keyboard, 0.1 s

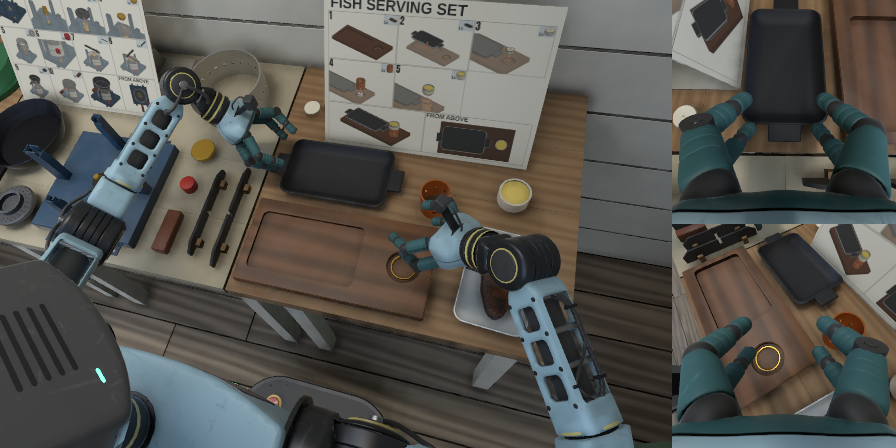R 29 745 346, -56 63 54, 71 4 70, 64, tips 19 -40 131, 19 40 132, -19 40 132, -19 -40 132. L -230 796 572, 67 72 -18, -25 0 -97, 63, tips 19 40 131, 19 -40 131, -19 -40 131, -19 39 131. Base. Camera 872, -13 89 44, 99 14 0

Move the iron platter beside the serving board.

R> a6 f2 w11 q2 l1
